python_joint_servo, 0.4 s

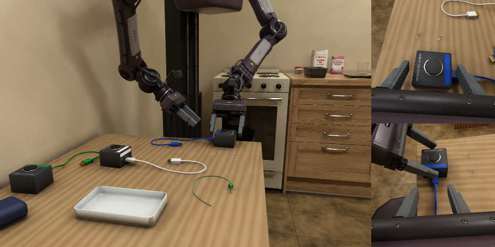R joints 5 62 -118 94 69 -5 -129, 158 -271 76, 70 31 -64, 41 -91 1, 50. L joints 31 2 -115 68 15 -21 -131, 256 -227 46, 28 -71 -65, -93 -38 1, 83. Torso joints 945. Base. Camera 741 -1051 306, -61 76 -24, 78 62 -1
right.servo_j([0.080, 1.082, -2.057, 1.648, 1.199, -0.083, -2.255])
right.gripper.move(0.050)
left.servo_j([0.535, 0.039, -2.008, 1.191, 0.256, -0.371, -2.288])
left.gripper.move(0.083)
torso.move(0.945)
base.move(0.000, 0.000, 0.000)

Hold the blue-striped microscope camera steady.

left.servo_j([0.530, 0.024, -2.007, 1.165, 0.255, -0.359, -2.285])
left.gripper.move(0.043)
